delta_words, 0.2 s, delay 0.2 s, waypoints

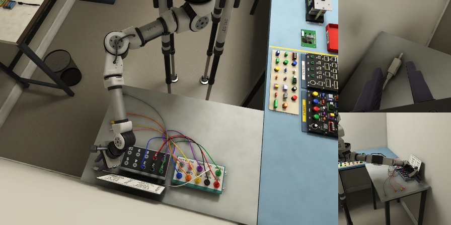R -358 909 148, -66 68 -31, -41 1 91, 34. Base. Camera 952, -5 92 40, 100 5 0

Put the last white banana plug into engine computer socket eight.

R left 3 down 3 away 1 ccw 1 tipleft 1
